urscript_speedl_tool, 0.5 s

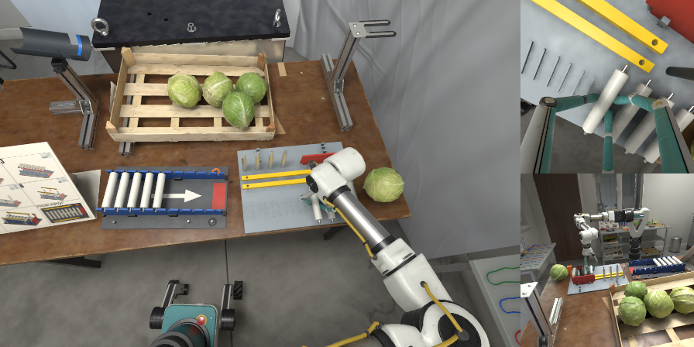R 228 844 274, 0 100 0, 99 0 12, 25, tips 0 -23 199, 13 11 198, -13 10 198. Base. Camera 868, 3 91 41, 100 -3 0

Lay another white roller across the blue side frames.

speedl(in_tool([-0.001, 0.000, -0.059, 0.00, 0.00, 0.00]), a=5)
rq_move(240)
set_thumb([0.000, 0.000, 0.000])
set_index([0.000, 0.000, 0.000])
set_middle([0.000, 0.000, 0.000])
set_base([0.000, 0.000, 0.000])
